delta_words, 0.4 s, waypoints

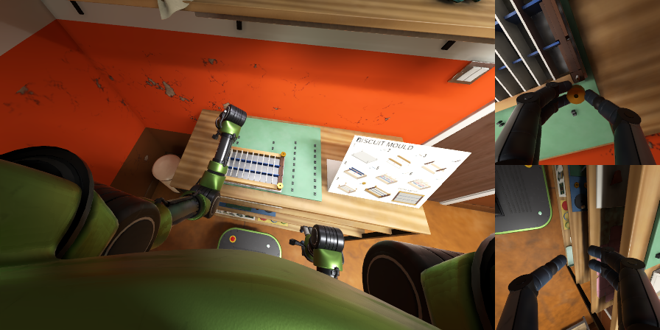R 245 784 52, 7 93 37, 16 -38 91, 31, tips 0 -25 145, 12 23 147, -12 23 146. L -106 713 515, 0 100 1, -79 0 61, 17, tips 0 18 145, 12 -16 147, -12 -17 146. Base. Camera 1614, 0 89 46, 100 0 0

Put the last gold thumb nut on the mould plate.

R right 0 open 1t500500500i500500500m500501501 L left 3 down 3 near 4 tipaway 0 close 15t500490496i500510497m500509497 B500500500
